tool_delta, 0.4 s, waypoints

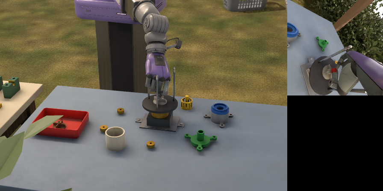R 33 658 1230, -20 98 -4, 25 1 -97, 0, tips 17 34 104, 19 59 104, 7 33 76, -8 30 69, -17 31 61. Base. Camera 1561, -1 47 88, 100 2 0

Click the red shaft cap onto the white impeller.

R500501502500501500501t501501500i501496498m500500499r500500498l501500501 B500501500
